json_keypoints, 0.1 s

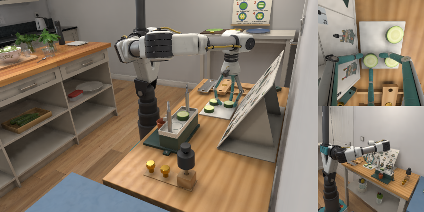R 538 -107 27, 0 0 -100, -87 50 0, 58, tips 0 -35 199, 31 18 199, -31 18 199. Base. Camera 786 -1133 539, -47 76 -44, 87 49 -8
{"arm": {"points": [538.2, -107.7, 146.9, 572.1, -126.7, 26.8, 504.0, -87.8, 27.0], "thumb": [0.0, -35.3, 199.1], "index": [31.2, 18.0, 199.0], "middle": [-31.0, 17.5, 199.0]}, "base": [0.0, 0.0, 0.000]}

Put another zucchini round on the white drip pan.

{"arm": {"points": [538.2, -107.1, 146.4, 571.2, -125.5, 26.4, 505.1, -87.8, 26.5], "thumb": [0.0, -33.3, 199.1], "index": [29.2, 17.0, 199.0], "middle": [-29.0, 16.5, 199.0]}, "base": [0.1, 0.2, 0.000]}
